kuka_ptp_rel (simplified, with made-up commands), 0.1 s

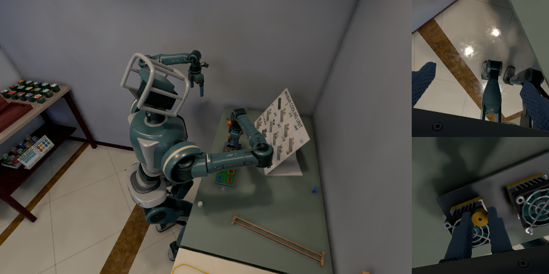R joints 94 28 -95 103 -87 86 129, 431 -73 101, 0 0 -100, -81 -58 0, 19. L joints 135 61 -112 110 -64 101 -133, 385 288 280, 0 0 -100, 0 -100 0, 110. Torso joints 295. Base. Camera -155 -761 1011, 35 63 -69, 86 -51 -2

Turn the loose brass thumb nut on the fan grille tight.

R: PTP_REL {A1 0.17, A2 -0.26, A3 -0.20, A4 -0.05, A5 -0.10, A6 0.16, A7 11.67}
R: GRIP(0.0)
